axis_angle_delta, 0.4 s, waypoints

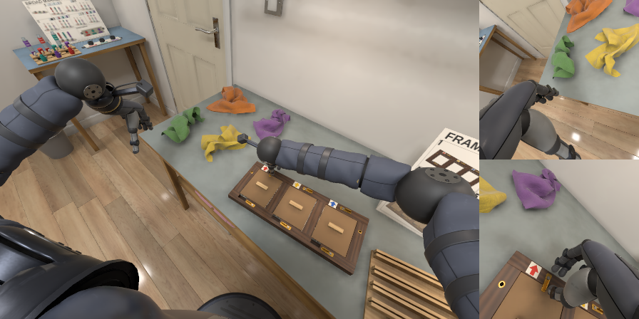R 586 61 49, 0 0 -100, 97 -26 0, 21, tips 14 29 125, 24 65 126, 6 64 126, -10 40 66, -21 39 60. L 423 436 227, -14 -6 -99, -90 -40 16, 96, tips 15 12 123, 21 -106 124, 4 -106 125, -13 -107 122, -28 -104 102. Base. Camera 124 27 612, 62 23 -75, 35 -94 0

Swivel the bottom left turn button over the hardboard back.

right position: -8.4 3.4 1.0; rotation: 0.21 0.98 -0.01 4.8; gripper: 2.1; thumb: 0.0 0.1 0.0; middle: 0.0 0.0 0.0; ring: 0.0 0.0 0.0; little: 0.1 0.0 -0.1
left position: 0.0 0.0 0.0
base: 0.0 0.0 0.0
